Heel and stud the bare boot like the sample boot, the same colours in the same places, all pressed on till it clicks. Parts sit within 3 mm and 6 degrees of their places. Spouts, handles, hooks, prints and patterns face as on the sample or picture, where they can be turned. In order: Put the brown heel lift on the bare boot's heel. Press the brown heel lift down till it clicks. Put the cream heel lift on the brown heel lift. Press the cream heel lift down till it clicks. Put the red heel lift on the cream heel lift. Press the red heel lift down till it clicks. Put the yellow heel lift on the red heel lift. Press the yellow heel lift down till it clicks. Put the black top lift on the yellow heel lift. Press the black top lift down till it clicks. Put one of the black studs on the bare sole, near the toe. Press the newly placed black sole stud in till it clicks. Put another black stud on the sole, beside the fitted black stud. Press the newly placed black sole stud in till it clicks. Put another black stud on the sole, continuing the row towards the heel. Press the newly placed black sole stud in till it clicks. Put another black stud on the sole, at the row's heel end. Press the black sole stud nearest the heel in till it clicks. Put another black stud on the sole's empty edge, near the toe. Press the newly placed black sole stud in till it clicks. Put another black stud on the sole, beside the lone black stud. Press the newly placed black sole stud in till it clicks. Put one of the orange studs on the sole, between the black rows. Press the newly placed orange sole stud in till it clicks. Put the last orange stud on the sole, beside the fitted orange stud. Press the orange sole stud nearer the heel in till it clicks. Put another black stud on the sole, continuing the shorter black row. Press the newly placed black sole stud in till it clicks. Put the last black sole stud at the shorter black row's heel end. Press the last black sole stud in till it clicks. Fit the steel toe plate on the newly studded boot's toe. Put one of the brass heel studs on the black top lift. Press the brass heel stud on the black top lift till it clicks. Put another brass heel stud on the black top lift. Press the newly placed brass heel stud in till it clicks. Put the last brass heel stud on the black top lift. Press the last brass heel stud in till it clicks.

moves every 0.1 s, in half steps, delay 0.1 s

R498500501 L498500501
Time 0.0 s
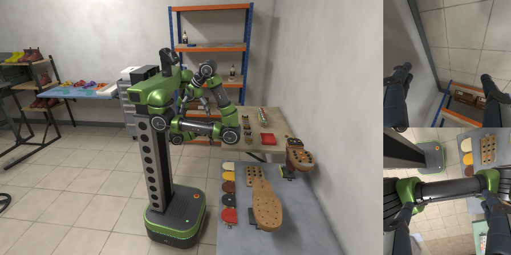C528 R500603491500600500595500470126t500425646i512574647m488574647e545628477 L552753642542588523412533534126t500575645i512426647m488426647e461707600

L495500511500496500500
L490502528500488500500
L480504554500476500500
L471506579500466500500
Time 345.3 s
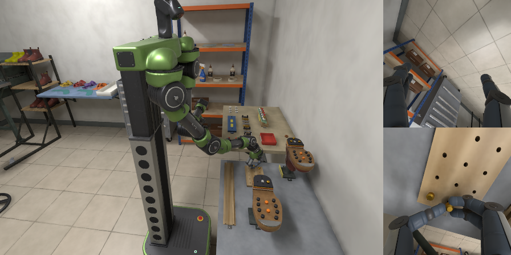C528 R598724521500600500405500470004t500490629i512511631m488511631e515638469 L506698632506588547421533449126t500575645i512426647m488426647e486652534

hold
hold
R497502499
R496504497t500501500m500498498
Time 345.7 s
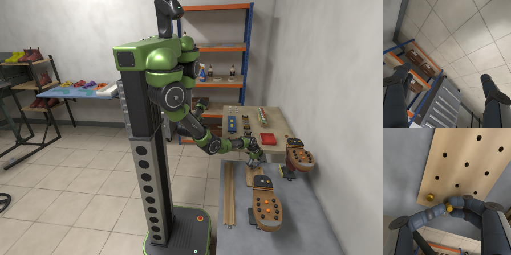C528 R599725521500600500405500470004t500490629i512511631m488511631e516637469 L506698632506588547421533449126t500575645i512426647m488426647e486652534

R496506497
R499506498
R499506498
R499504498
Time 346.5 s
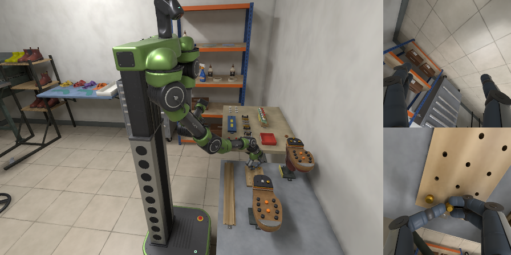C528 R599726520500600500405500470006t500489629i512512631m488512630e516637469 L506698632506588547421533449126t500575645i512426647m488426647e486652534

Rt500494501i500505500m500505500
Rt500494501i500505500
Rt500494501i500503500m500501500
Ri500501500
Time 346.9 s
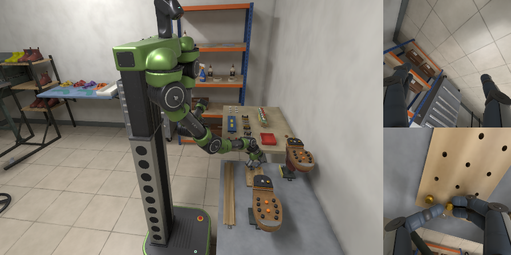C528 R599726520500600500405500470015t500485628i512517631m488516630e516637469 L506698632506588547421533449126t500575645i512426647m488426647e486652534

Rt500496502
hold
R497498499t500497502
R497496499
R497494499t500497502
R497488499
R495482498t500499501
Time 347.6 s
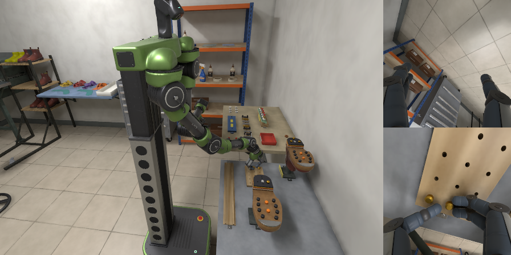C528 R598726520500600500405500470018t500481630i512517631m488516630e516637469 L506698632506588547421533449126t500575645i512426647m488426647e486652534

R492478497t500501500
R492482497t500502499m500501500
R493488499
hold
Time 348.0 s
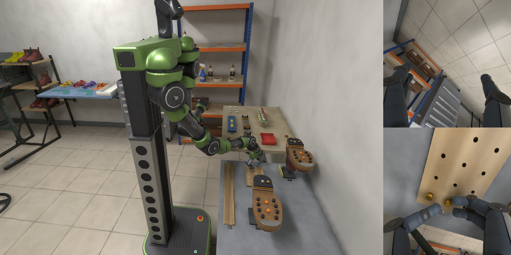C528 R598723520500600500405500470018t500482630i512517631m488516630e514639468 L506698632506588547421533449126t500575645i512426647m488426647e486652534

hold
Rm500500501
R499498498
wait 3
R502504499
R504512498
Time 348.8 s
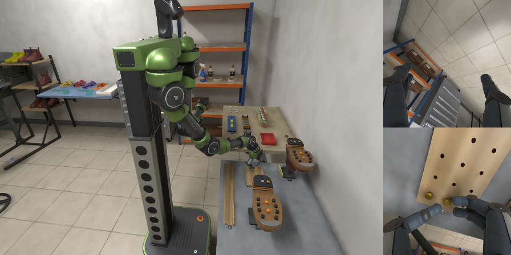C528 R598723520500600500405500470017t500482630i512517631m488516631e514639468 L506698632506588547421533449126t500575645i512426647m488426647e486652534

R504516498
R502518499t500504500i500496500m500495500
R500514500t500505500i500495500
R500510500t500505500i500495500m500494500
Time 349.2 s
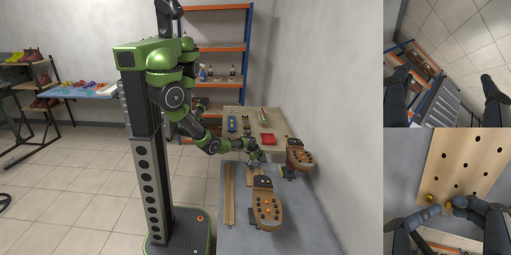C528 R598725520500600500405500470014t500484630i512515631m488515631e516637469 L506698632506588547421533449126t500575645i512426647m488426647e486652534

R496508497t500505500i500495500m500494500
R496506497t500505500i500495500m500494500
Rt500505500i500500499m500500499
Rt500500499i500499499m500499499
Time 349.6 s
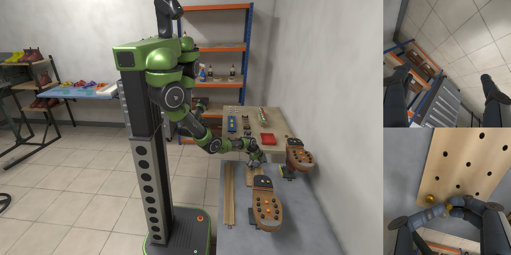C528 R599726521500600500405500470004t500489629i512511631m488510632e517637470 L506698632506588547421533449126t500575645i512426647m488426647e486652534

Rt500501499i500498498m500498498
Rt500500499
hold
hold
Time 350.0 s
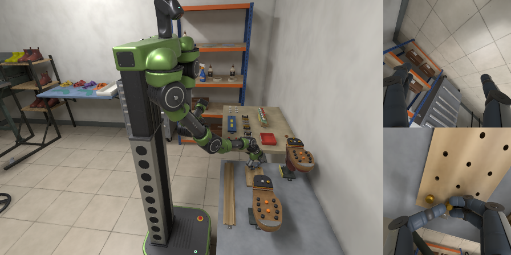C528 R599726521500600500405500470004t500489628i512511630m488510631e517636470 L506698632506588547421533449126t500575645i512426647m488426647e486652534

R496496495
R496490495
R496484497
R497482499
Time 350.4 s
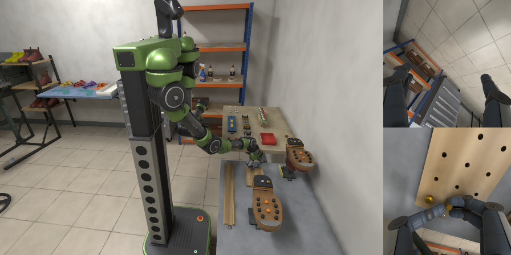C528 R599725520500600500405500470004t500489629i512511630m488509630e516637469 L506698632506588547421533449126t500575645i512426647m488426647e486652534

R492486497
R488492497
R487500495
R492506497m500499500
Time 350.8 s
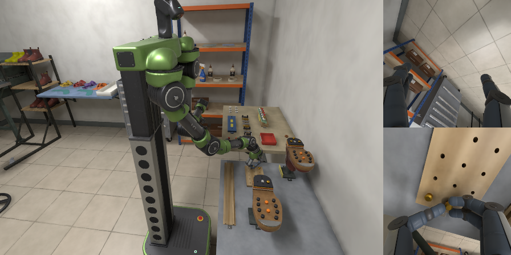C528 R597724520500600500405500470004t500489629i512511630m488509630e514639468 L506698632506588547421533449126t500575645i512426647m488426647e486652534

R496508497t500501500i500499500
R497506499t500499500i500501500m500501500
hold
R497502499
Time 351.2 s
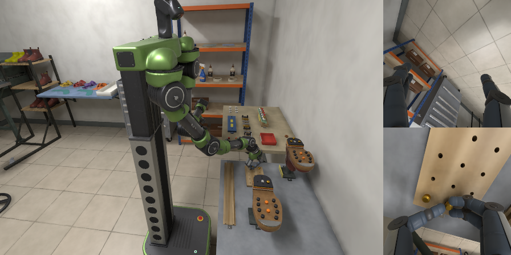C528 R597725520500600500405500470006t500488629i512511630m488510631e514639468 L506698632506588547421533449126t500575645i512426647m488426647e486652534

Ri500499500m500499500
Rt500502499i500498499m500498499
hold
hold
